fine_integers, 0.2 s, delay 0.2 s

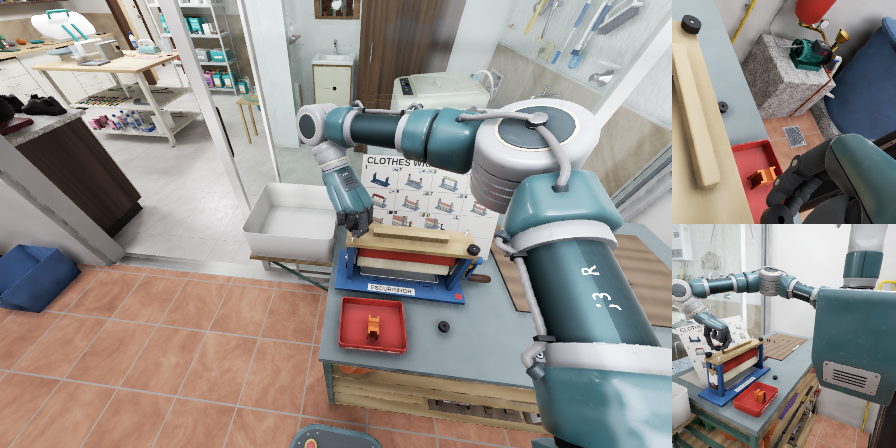R 502 24 239, 0 1 -100, -73 -68 -1, 18, tips 15 29 124, 24 61 125, 6 62 125, -10 43 56, -22 42 51. Base. Camera 134 11 623, 69 10 -72, 14 -99 0
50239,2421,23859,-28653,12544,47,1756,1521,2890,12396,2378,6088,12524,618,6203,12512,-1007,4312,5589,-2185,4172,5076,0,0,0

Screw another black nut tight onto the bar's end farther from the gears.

50621,2322,21700,-28663,12552,52,302,1607,4123,12059,2264,5540,12342,599,5556,12320,-1039,4254,5615,-2146,4172,5073,0,-1,4
